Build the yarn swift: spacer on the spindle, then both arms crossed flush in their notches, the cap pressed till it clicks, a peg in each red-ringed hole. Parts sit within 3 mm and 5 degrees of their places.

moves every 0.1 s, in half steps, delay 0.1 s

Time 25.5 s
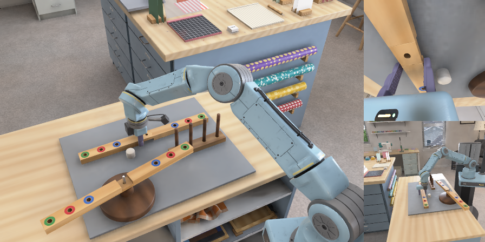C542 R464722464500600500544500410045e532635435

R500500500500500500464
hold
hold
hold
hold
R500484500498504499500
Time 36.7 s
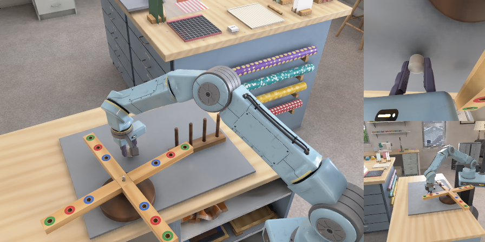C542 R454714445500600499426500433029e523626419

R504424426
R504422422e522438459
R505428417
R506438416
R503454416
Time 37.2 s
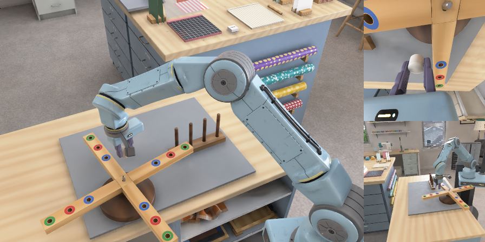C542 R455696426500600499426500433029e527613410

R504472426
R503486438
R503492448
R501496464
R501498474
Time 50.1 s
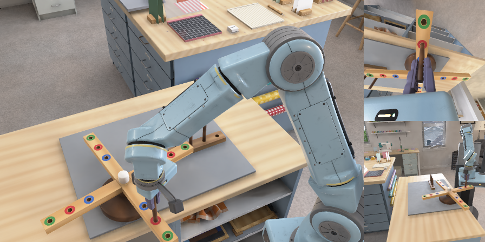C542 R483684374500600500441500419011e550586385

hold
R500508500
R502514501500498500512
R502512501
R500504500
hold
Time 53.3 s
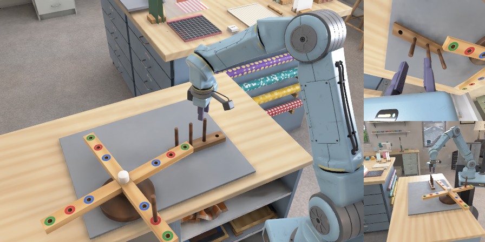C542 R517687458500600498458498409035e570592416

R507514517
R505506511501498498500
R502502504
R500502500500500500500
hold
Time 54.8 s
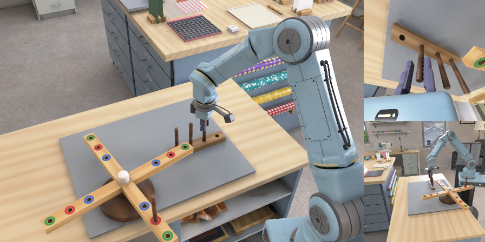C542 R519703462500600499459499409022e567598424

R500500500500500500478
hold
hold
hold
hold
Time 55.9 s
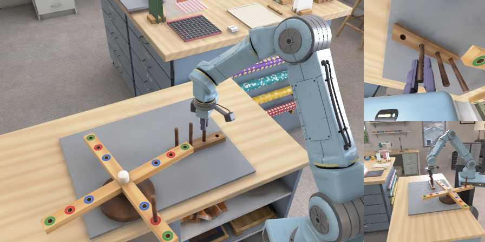C542 R519700462500600499459499409011e568598423

R494446457
R493440434500496500500
R492436418500496500500
R492436408498496499500
R485438411498496499500
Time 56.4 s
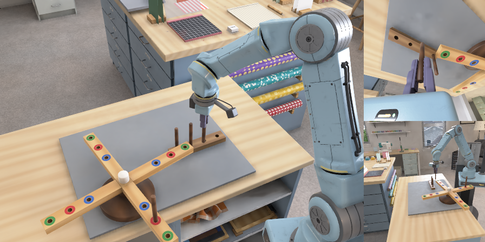C542 R517685446500600500461500408011e571588409

R467456432500496500500
R444476455500494500500e484500491
R431496483
R428506500497498500500
R438508505499498502500
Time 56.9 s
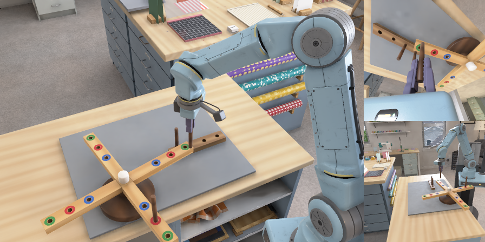C542 R505677434500600500465500406011e569585401

R451508507
R467504506
R475504504500498500500
R484502501
R490502500
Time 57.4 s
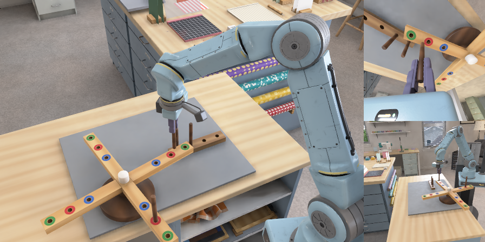C542 R494679435500600499467499406011e561589406

hold
hold
hold
R497500490
R493502483
R492506480
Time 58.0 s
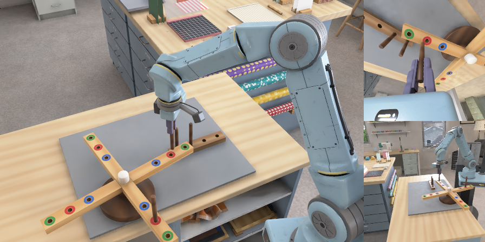C542 R492679434500600499467499406011e560590407

R496508485
R497512493
R498514499
R500516500
R500516500
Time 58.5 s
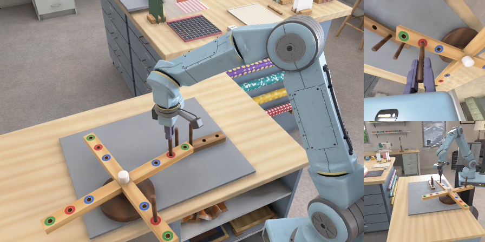C542 R492682431500600499467499406011e558590406

hold
R500504500
hold
hold
R500506500
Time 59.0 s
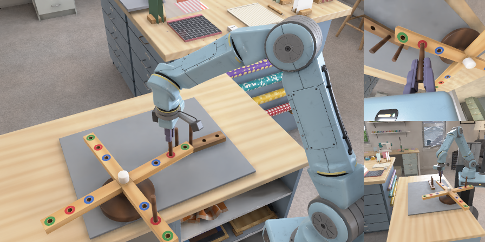C542 R492684431500600499467499406011e558591407

R500512500
R500514500
R500510500502500501512
R500506500
hold
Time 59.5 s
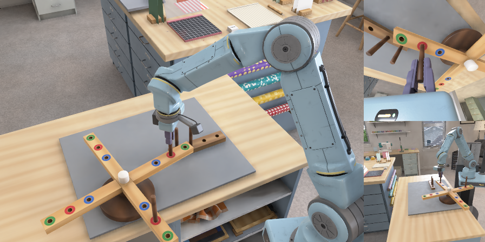C542 R492686431500600500467500406014e557591407

hold
hold
hold
R500484497500500500505
R499466494500500500506
R500442497
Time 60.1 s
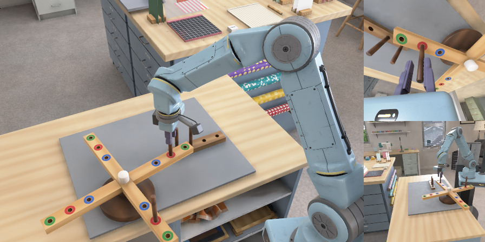C542 R491685431500600500467500406023e557591407

R503426507500500500503e526484484
R518430530500500503500
R535450554503500507500
R545484571503498510500
R546518577502498511503
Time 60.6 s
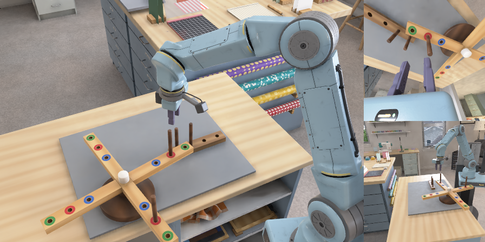C542 R496669439496600501467500406032e567587404

R538552567502498511500
R529572553505498511500
R519570536506500509500
R513560527503500507500
R510544517501500506500
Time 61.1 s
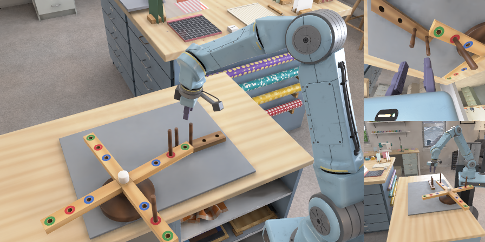C542 R504682453487599504468500405035e570589411

R508530513502500504500
R504518508
R502510504502500501500
R502506501
hold
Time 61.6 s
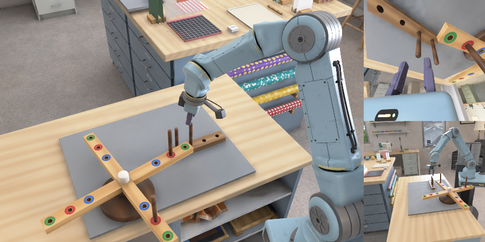C542 R506690456484599505468500405035e569592415

hold
hold
R499516502499500502495
R500534503499500502491
R501544506e493518527
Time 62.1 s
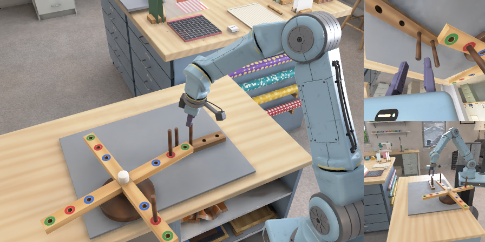C542 R506694456483598505468499405026e569593417

R500544503500498500496
R502540504
R500532503
R499518502
hold
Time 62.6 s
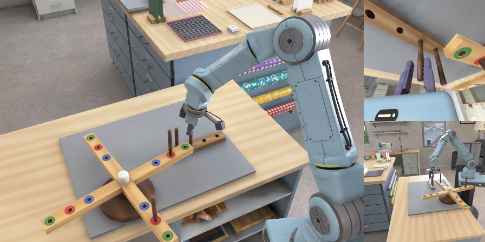C542 R506703457483598504469499405022e566597423

hold
R502500501500502500478
R500500500
R500500500500500500500
hold
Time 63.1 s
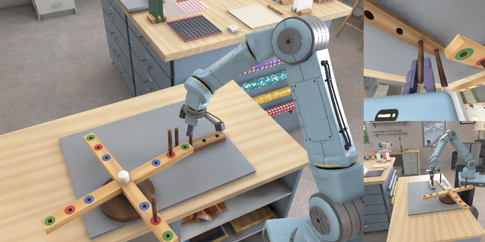C542 R506703457483598505468499405011e566597422

hold
hold
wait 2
R501484498
R497466500
R484454506
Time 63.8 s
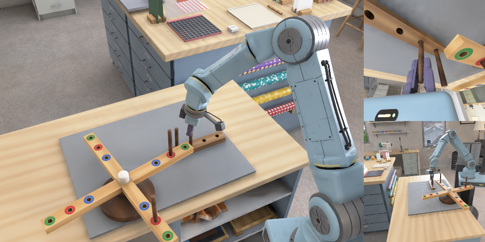C542 R507702457483598505469499405011e567597422

R465450514500502500500
R444446524500504500500
R428442532500504500500
R421442534500504500500
R418444535500504500500
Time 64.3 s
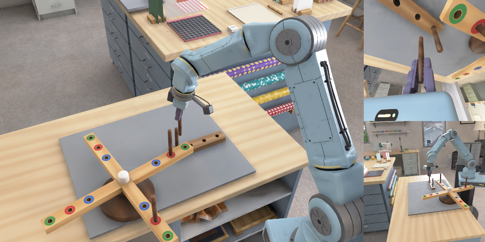C542 R493686463484599505466499406011e561598421

R414450527500506500500
R407462517500506500500
R400476502e430550509
R399490487500504500500e428554505
R401500470499506502500
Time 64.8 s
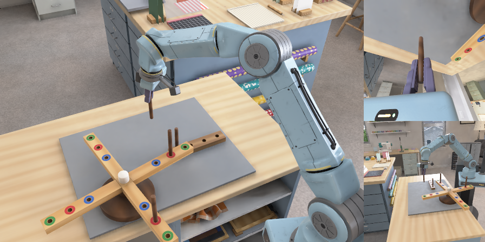C542 R471676468484599506463499407011e547607423

R404504456500506503500
R416508445502504501500
R430508440500504500500
R442506444500504500500
R450508449500504500500
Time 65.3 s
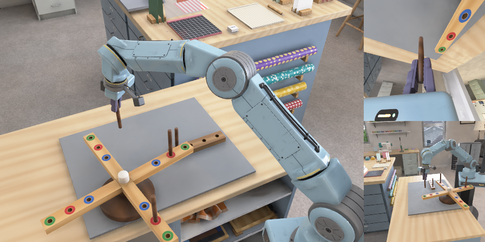C542 R445677454484599506458499409011e526619416

R459504461
R469504471
R479504478500502500500
R484502484
R488502489
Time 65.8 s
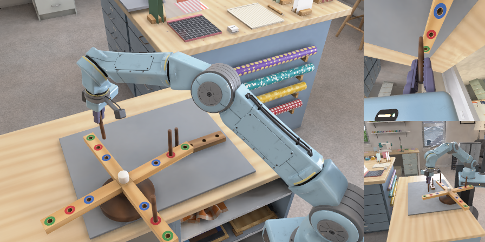C542 R437678445485599507456500410011e520622412

R493502495
R498500499
hold
hold
R495502489
R490504480500500503500
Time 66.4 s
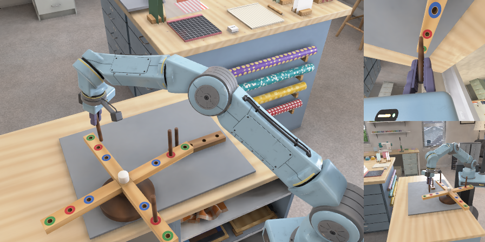C542 R435679444485599507456500410011e519624411

R488508479
R492510487
R496514492
R500514497
R500516500
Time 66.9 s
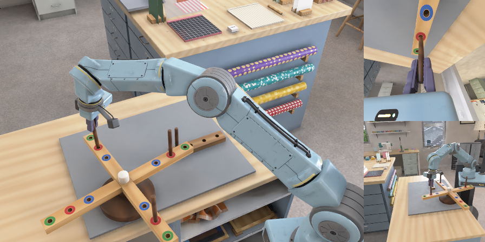C542 R433681440483598507456499410011e518623409

R499516502
R500512500
hold
hold
hold
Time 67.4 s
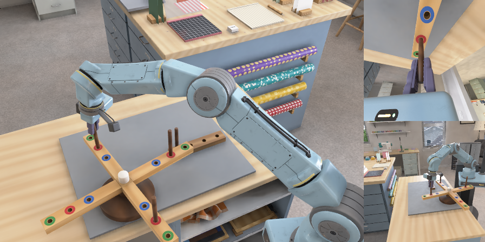C542 R433684440483598507456499410011e518624410

hold
hold
hold
hold
hold
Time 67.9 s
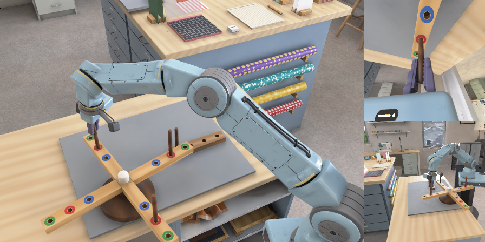C542 R433684440483598507456499410011e518624410

hold
hold
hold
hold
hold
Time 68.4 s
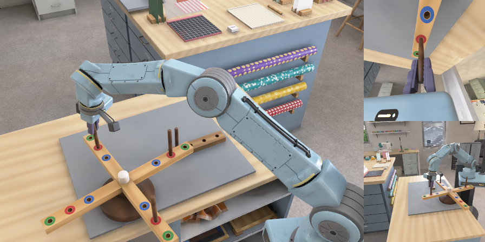C542 R433684440483598507456499410011e518624410

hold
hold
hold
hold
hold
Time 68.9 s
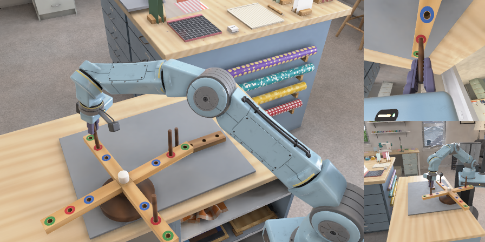C542 R433684440483598507456499410011e518624410

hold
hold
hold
R500504500
R500508500
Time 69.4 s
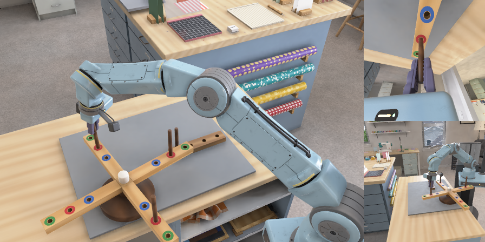C542 R433684440483598507456499410011e518624410

R500512500
R500510500500500500512
R500506500
hold
hold
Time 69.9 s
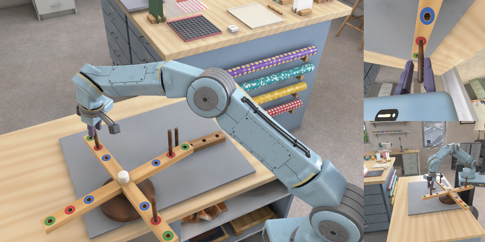C542 R433686440483598507456499410023e518624410

hold
hold
hold
hold
R498484499500500500505
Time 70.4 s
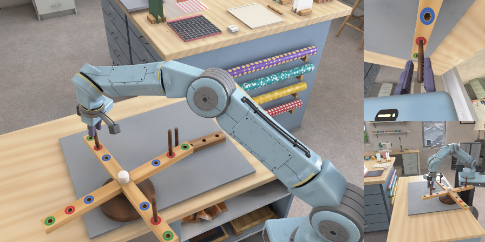C542 R433686440483598507456499410023e518624410

R498464496500500500507
R501438496
R510422500
R543430506500500497500
R577454513497500493500e563436511
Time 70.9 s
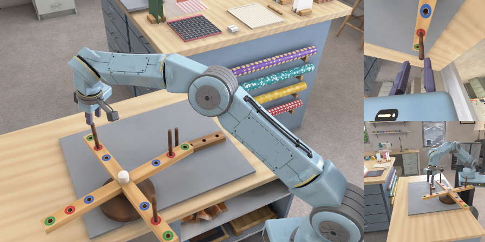C542 R434672439483598507456499410030e519621408

R598478518496502492500
R602496519496502492503
R606508517496500492500
R605514519496500492500
R602526519496502492500
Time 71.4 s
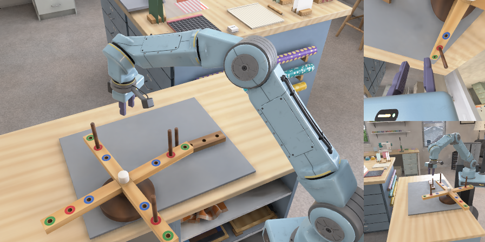C542 R461669444490599504455499411033e538604410

R598538518496502492500
R592552516496500492500e548480512
R583560515497500490503e538490515
R569560513497502493500
R552550510499502494500
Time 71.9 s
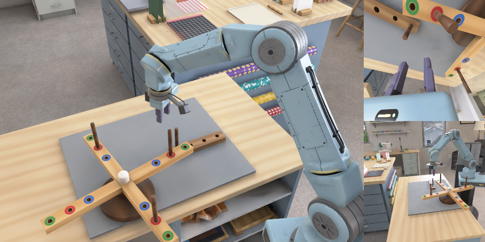C542 R486682449497600501454499411036e553596413

R539538508498500496500
R526528504498500496500
R518518503
R509510501
R504504501
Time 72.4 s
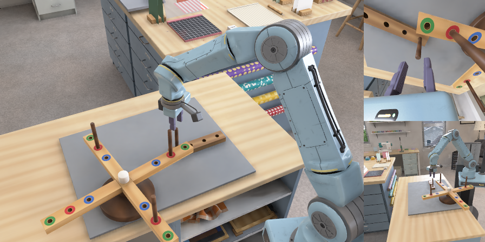C542 R494690450500600499453499412036e555597415

hold
hold
R500516500500500500494
R500534503500500500489
R502544504
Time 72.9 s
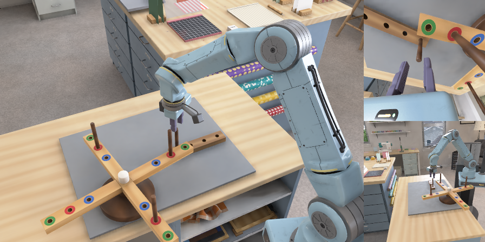C542 R495693450500600499453499412028e555597415

R502542504500500500497
R502538504
R502534504
R502518501
R500506500
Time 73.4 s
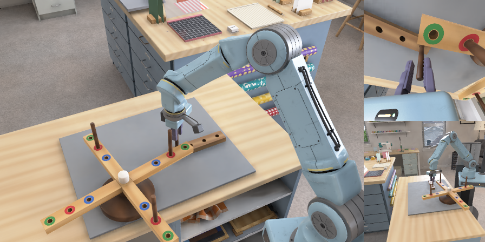C542 R496703451500600499453499412022e552601419

hold
R500500500500500500478
hold
hold
hold
hold
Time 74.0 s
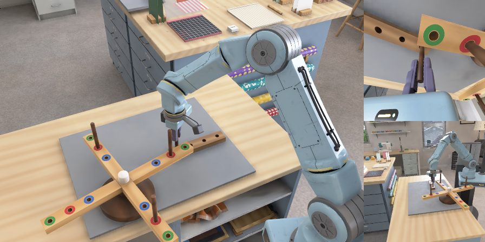C542 R495703451500600499453499412011e552602420

hold
hold
hold
R500482500
R497464498
R488450486
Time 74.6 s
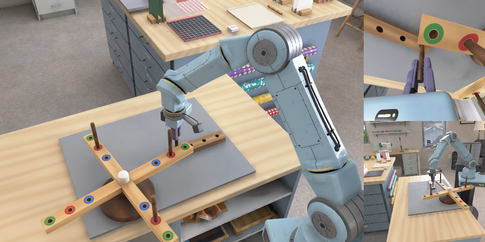C542 R495700451500600499453500412011e552601419

R471444472500498500500
R455436456
R447434447500498500500e491486469
R440432442500496500500
R439432441
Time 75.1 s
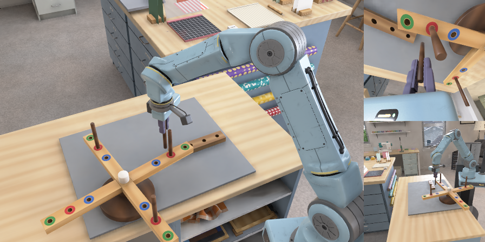C542 R485684441500600500455500411011e552596411

R435436436500496500500
R433444435
R430460433500496500500
R425476426
R422490424499498502500
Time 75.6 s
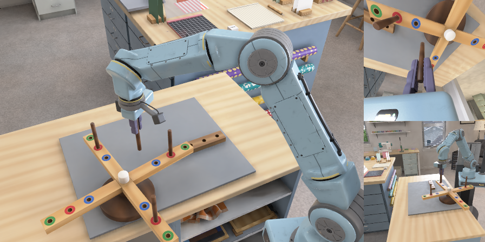C542 R467670423500600500458500409011e544596402

R423500425499496502500
R423510425
R425518426500498500500
R424522428500496500500
R429526432
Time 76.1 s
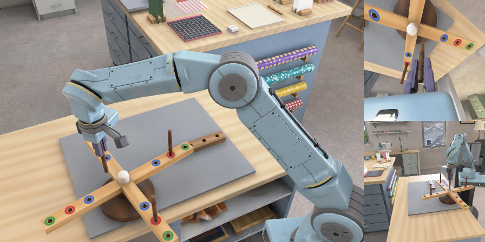C542 R443672401500600500461500408011e524607393

R439526441e445550478
R447522450499498502500
R459516461
R468512469500498500500
R476510478
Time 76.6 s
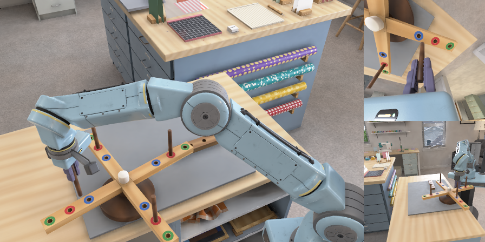C542 R430677388500600500462500407011e512619387

R483510483
R490504490
R493502495
hold
hold
